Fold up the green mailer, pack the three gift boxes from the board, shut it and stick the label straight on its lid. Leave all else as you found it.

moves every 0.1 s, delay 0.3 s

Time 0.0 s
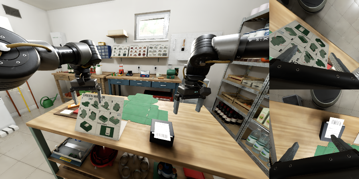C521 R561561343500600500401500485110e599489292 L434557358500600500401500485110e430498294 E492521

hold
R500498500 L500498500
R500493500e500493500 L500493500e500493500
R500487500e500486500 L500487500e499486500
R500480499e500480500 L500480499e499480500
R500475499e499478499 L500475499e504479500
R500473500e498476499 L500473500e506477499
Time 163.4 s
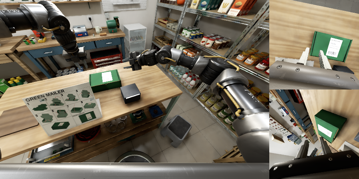C549 R477587391420545540517580443038e584555328 L409587381494598520595500530033e388510312 E500549

hold
hold
hold
hold
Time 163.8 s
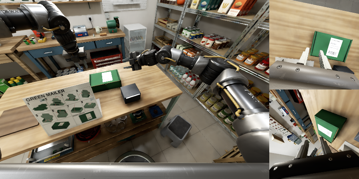C549 R477587391420545540517580443038e584555328 L409587381494598520595500530033e388510312 E500549

hold
hold
hold
hold
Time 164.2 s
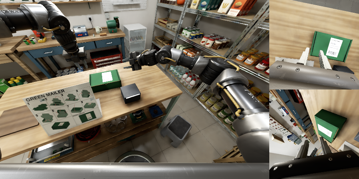C549 R477587391420545540517580443038e584555328 L409587381494598520595500530033e388510312 E500549

hold
hold
hold
hold
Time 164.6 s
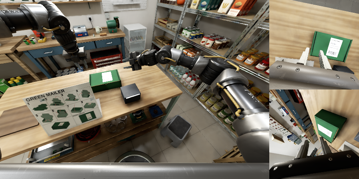C549 R477587391420545540517580443038e584555328 L409587381494598520595500530033e388510312 E500549

done
